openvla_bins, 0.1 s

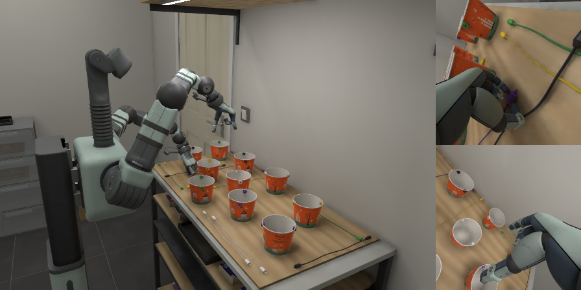R 28 -65 1273, -2 95 32, 88 -13 46, 59, tips 13 -9 104, 13 88 104, 5 36 63, -8 34 55. L -138 154 1630, 14 91 40, -49 -29 82, 13, tips 14 -21 91, 14 -58 91, 5 -36 62, -9 -34 56. Base. Camera 677, 2 -95 -32

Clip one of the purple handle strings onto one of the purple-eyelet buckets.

128 128 128 128 128 128 153 128 131 127 128 125 126 128 128 128 128 128 128 128 128 128 128 128 128 20 128 127 128 128 129 128 128 128 128 128 128 128 128 128 128
